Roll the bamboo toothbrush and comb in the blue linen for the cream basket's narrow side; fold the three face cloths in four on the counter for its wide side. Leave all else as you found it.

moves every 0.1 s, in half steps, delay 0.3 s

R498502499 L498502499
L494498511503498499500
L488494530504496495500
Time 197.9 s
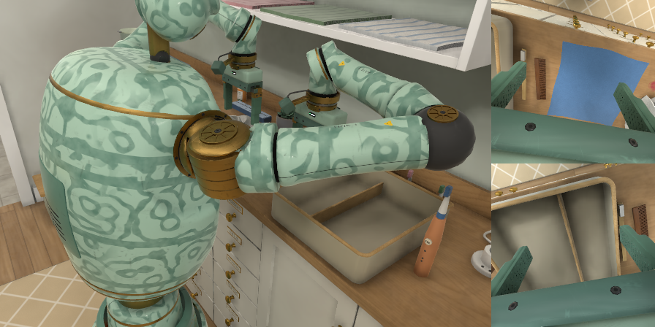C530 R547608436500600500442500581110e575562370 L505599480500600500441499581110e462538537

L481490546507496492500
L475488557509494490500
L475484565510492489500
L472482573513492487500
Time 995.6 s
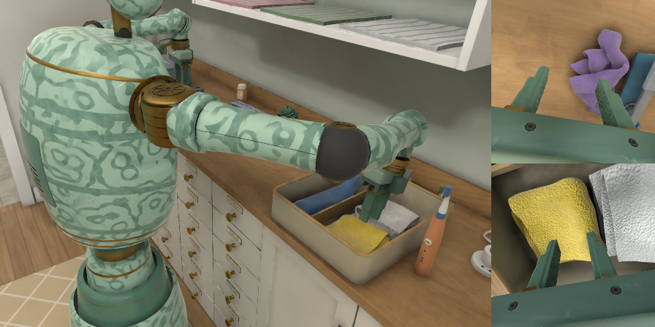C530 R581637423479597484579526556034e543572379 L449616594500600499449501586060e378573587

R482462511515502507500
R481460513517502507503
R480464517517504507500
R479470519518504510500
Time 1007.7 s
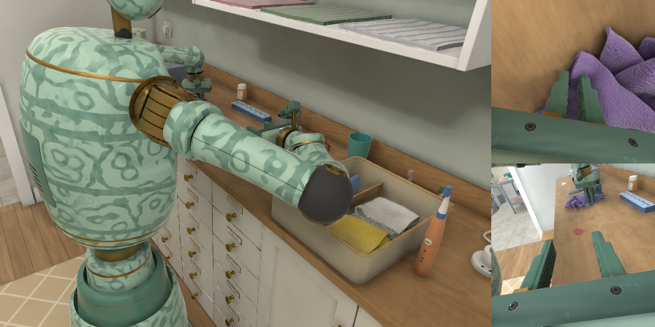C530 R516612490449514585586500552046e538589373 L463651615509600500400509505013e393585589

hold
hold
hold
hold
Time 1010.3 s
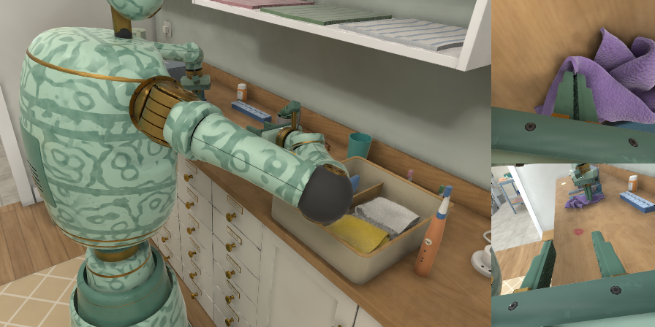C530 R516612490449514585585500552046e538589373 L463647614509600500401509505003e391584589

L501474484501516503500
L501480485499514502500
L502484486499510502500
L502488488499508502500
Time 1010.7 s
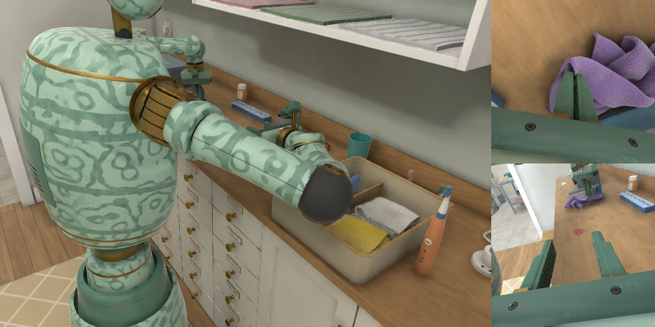C530 R516612490449514585585500552046e538589373 L463639611506600499402506519003e391581589

L501494492
L499498496500502500500
hold
hold
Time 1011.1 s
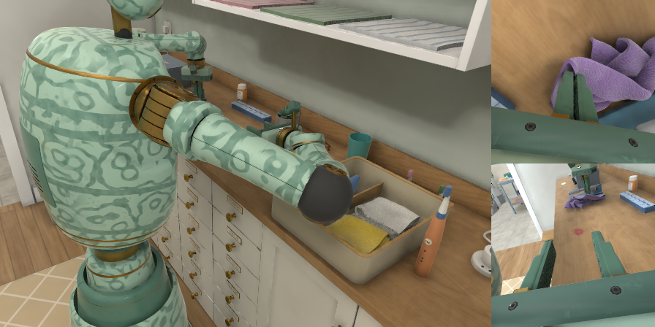C530 R516612490449514585586500552046e538589373 L464636608505600499403505524003e392580589

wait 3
L496496494502506501500
L492492487503512499500
L490488484503516499500
L490488484503516499500
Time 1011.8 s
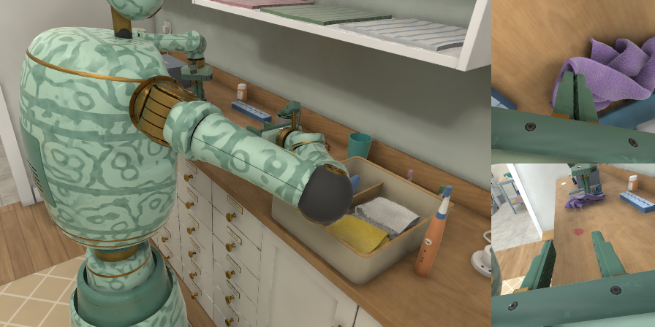C530 R516612490449514585586500552046e538589373 L463636608505600499403505525003e391580589

L490486484503514499500
L490486484503514499500
L490486484503516497500
L490486484503518497500
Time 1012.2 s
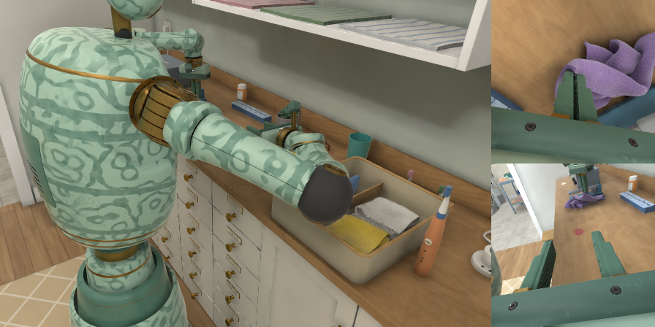C530 R516612490449514585585500552046e538589373 L461633605506600501407505536003e387579589

L490484484503518499500
L490482484503518499500
L491482482503520497500
L493482483503520497500
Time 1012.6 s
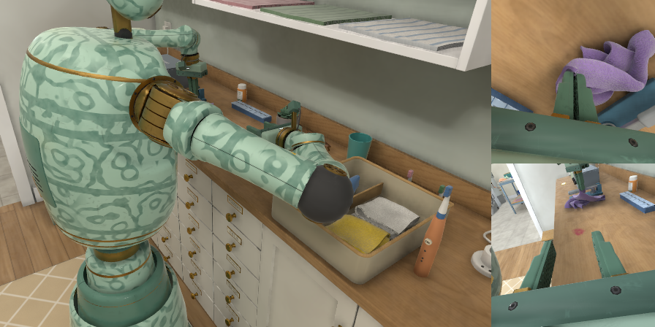C530 R516612490449514585585500552046e538589373 L459629602508600502412506547003e384578588

L495478484503520497500
L495478484503520497500
L494476486504522493500
L496474486505522491500
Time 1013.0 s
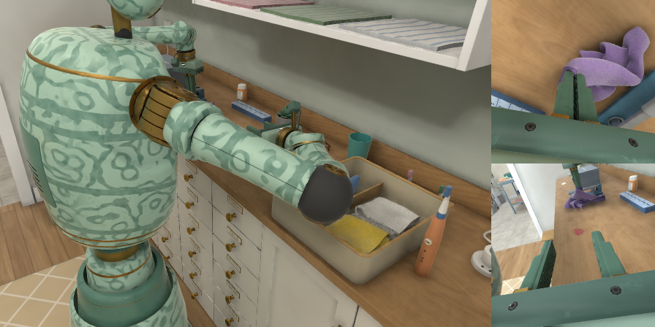C530 R516612490449514585585500552046e538589373 L458625599510599503419506558003e381577587

L496472486505524491500
L497472484505524491500
L499470485506526489500
L498468487506526489500
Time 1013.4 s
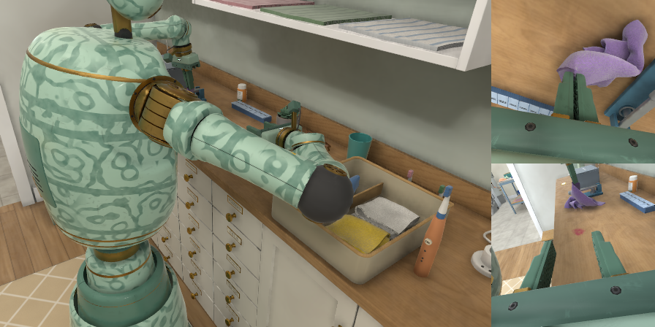C530 R516612490449514585585500552046e538589373 L457619595516599505431508572003e376575586

L499466485504526489500
L499464483504528489500
L501464484506530489500
L503462484506528489500
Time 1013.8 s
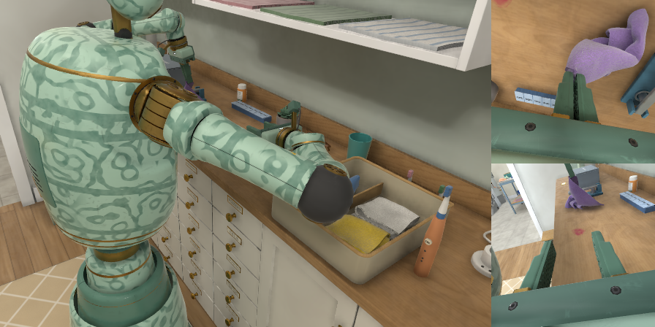C530 R516612490449514585585500552046e538589373 L457611592525597505447509584003e372573584

L507460485506528487500
L509460484505530485500
L511458480505528485500
L511458480504526487500
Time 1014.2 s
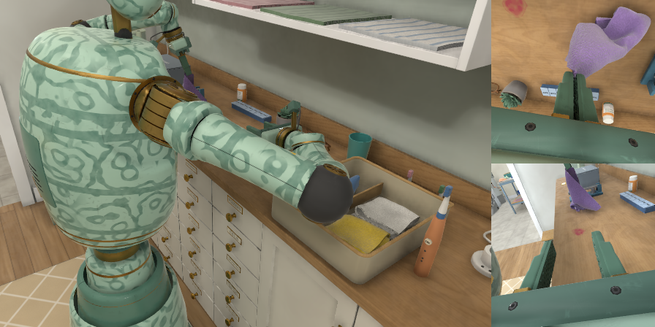C530 R516612490449514585585500552046e538589373 L457603588534594502467509594003e369572583

L508474488501516490500
L503494497499506496500
hold
hold
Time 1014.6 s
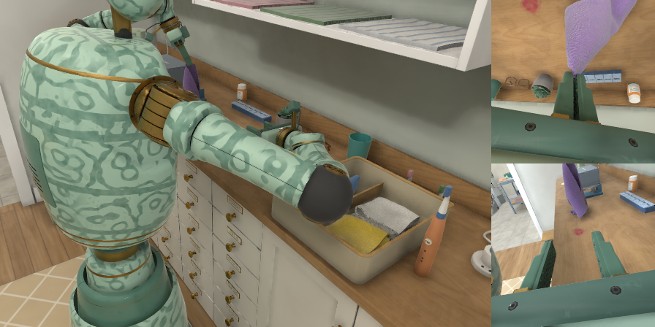C530 R516612490449514585585500552046e538589373 L460593585543590498488508599003e369571582

hold
hold
hold
hold
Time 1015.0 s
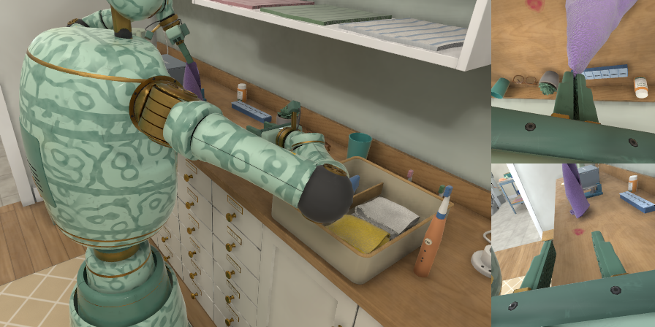C530 R516612490449514585586500552046e538589373 L460593585544590497489509599003e368571582

L506480489502512494500
L513460479504524487500
L517452472506530483500
L518454470503530484500
